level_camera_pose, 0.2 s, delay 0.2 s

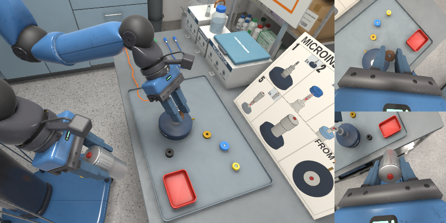R -120 396 174, 51 86 2, 3 0 -100, 46. L 51 419 325, 48 81 -33, -57 0 -82, 27. Camera 564, 3 79 62, 100 -4 0
R470599294551586502503500400046 L513605331548581467443500418027

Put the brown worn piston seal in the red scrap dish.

R470599294551586502503500400036 L513613308542581459431500428000
